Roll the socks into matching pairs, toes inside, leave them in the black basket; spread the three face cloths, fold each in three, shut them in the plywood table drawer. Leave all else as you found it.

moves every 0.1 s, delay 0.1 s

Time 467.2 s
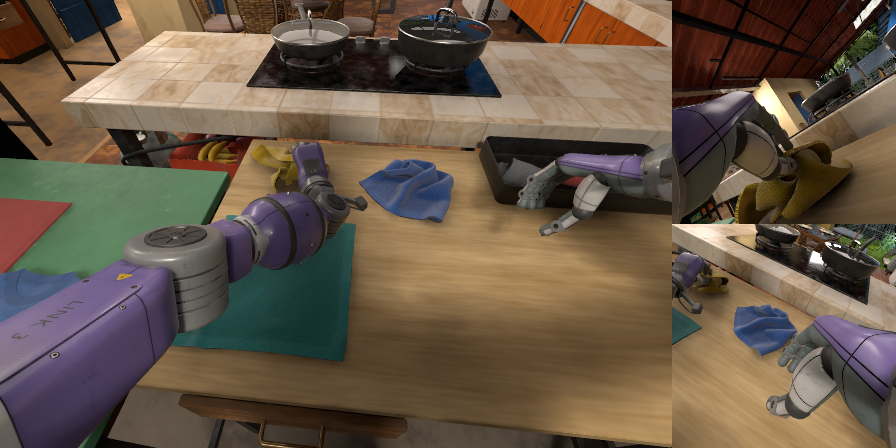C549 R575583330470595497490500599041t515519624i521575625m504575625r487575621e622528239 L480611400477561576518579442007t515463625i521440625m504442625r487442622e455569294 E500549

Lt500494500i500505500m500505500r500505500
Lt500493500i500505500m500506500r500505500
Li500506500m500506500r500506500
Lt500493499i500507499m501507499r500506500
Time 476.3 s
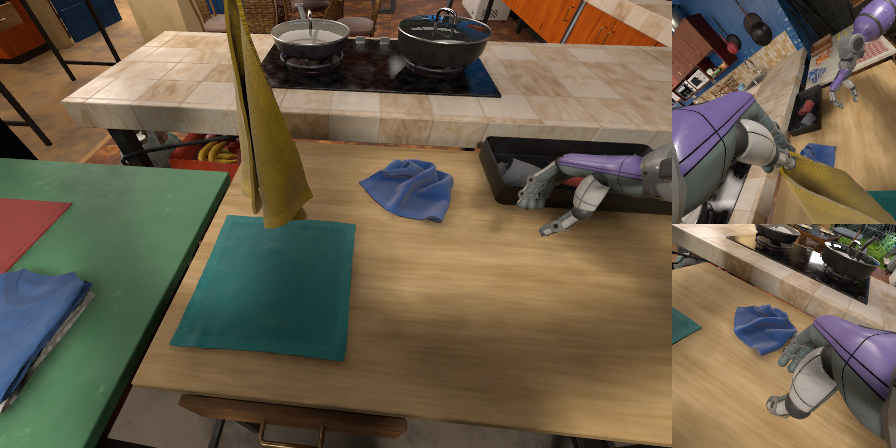C549 R575584330470595497490500599041t515519624i521575625m504575625r487575621e622528239 L472513345524597509408526469000t515459626i521446627m504449627r487453622e400509284 E500549

hold
hold
hold
hold
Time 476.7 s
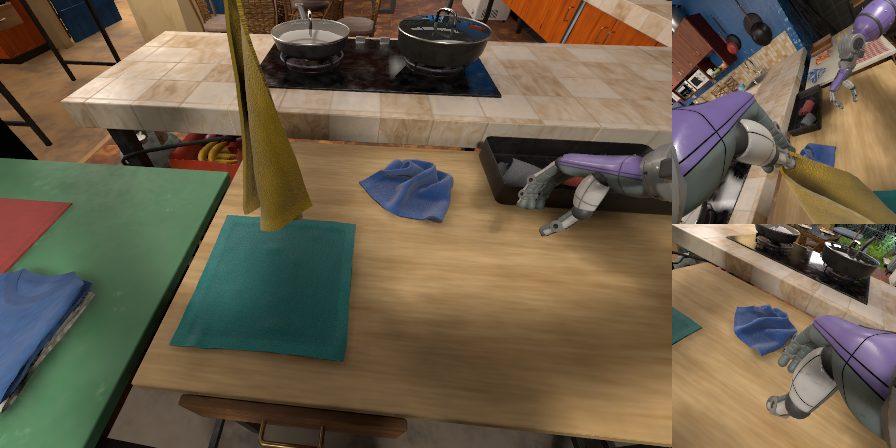C549 R575584330470595497490500599041t515519624i521575625m504575625r487575621e622528239 L472513345524597509408526469000t515459626i521446627m504449627r487453622e400509284 E500549

hold
hold
hold
hold
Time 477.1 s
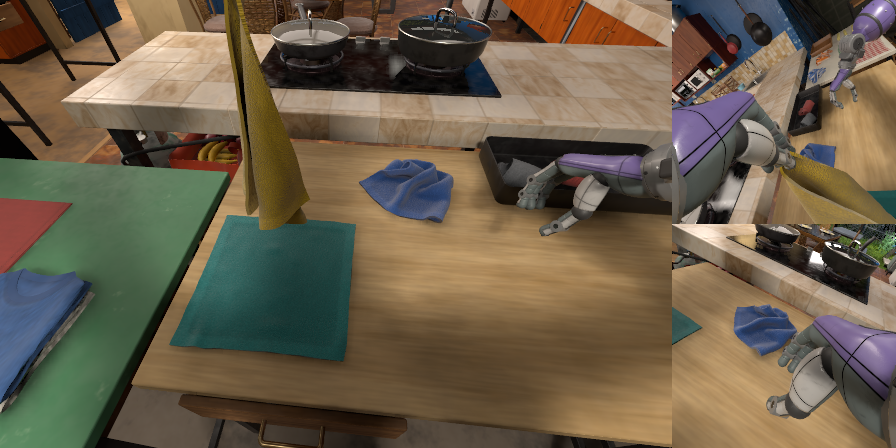C549 R575584330470595497490500599041t515519624i521575625m504575625r487575621e622528239 L472513345524597509408526469000t515459626i521446627m504449627r487453622e399509284 E500549

hold
hold
hold
hold
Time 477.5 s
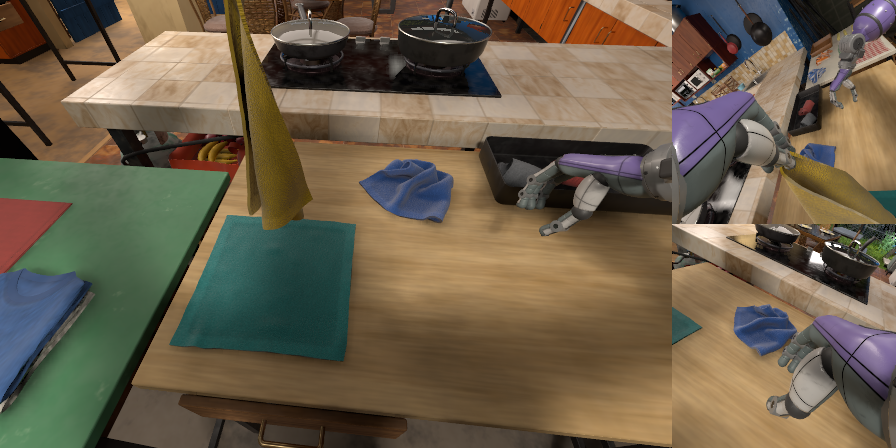C549 R575584330470595497490500599041t515519624i521575625m504575625r487575621e622528239 L472513345524597509408526469000t515459626i521446627m504449627r487453622e399509284 E500549

hold
hold
hold
hold
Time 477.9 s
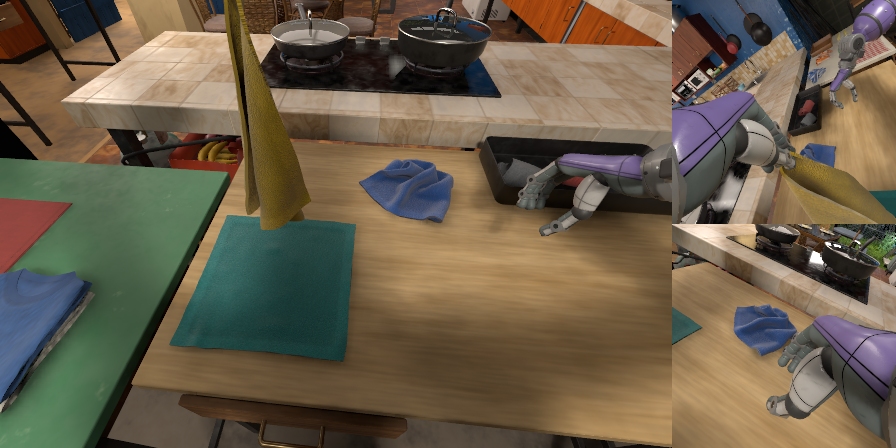C549 R575584330470595497490500599041t515519624i521575625m504575625r487575621e622528239 L472513345524597509408526469000t515459626i521446627m504449627r487453622e399509284 E500549

hold
hold
hold
hold
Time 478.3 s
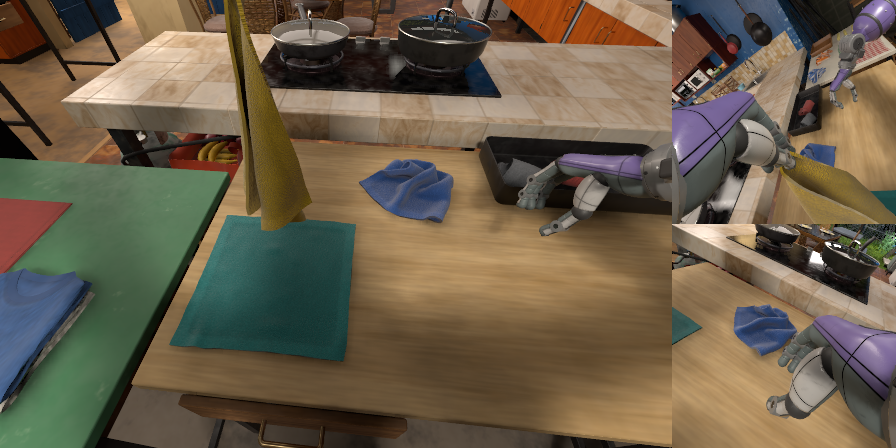C549 R575584330470595497490500599041t515519624i521575625m504575625r487575621e622528239 L472513345524597509408526469000t515459626i521446627m504449627r487453622e399509284 E500549

hold
hold
hold
hold
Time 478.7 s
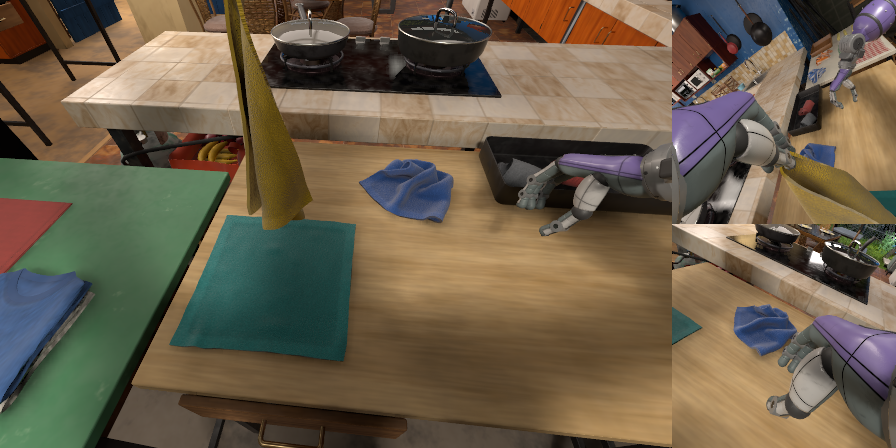C549 R575584330470595497490500599041t515519624i521575625m504575625r487575621e622528239 L472513345524597509408526469000t515459626i521446627m504449627r487453622e399509284 E500549

hold
hold
hold
hold
